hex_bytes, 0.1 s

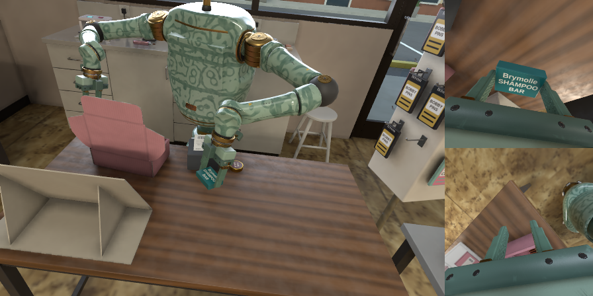R -487 535 1007, -12 98 -16, 55 20 81, 40. L 7 572 664, -21 97 -14, 56 0 -83, 79. Base. Camera 686, 5 57 82, 100 -8 0

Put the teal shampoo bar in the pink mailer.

800800800800800800A1C8026A27F27D181C78D50D800800800
